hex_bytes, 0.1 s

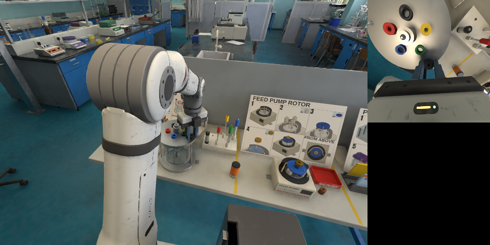R 33 482 544, 0 100 0, 90 0 44, 25. Base. Head -80 37. Camera 1458, 0 60 80, 100 0 0

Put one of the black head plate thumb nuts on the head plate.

800800800800801A37DEA800800800800800
